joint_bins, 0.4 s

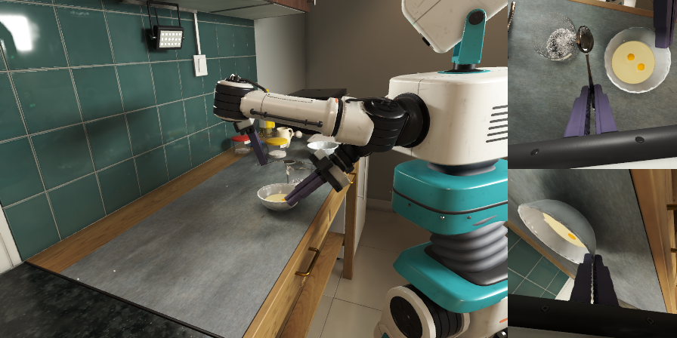R joints 95 -18 -112 98 31 -34 49, 290 332 50, 18 79 -59, -91 -9 -40, 5. L joints 113 60 -112 81 119 -91 86, 471 347 122, -11 -28 -95, -92 40 -1, 8. Torso joints 392. Camera -477 681 456, 90 -28 -34, -32 -94 -6

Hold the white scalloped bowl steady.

128 128 128 128 128 128 128 0 138 178 122 156 113 124 132 0 128
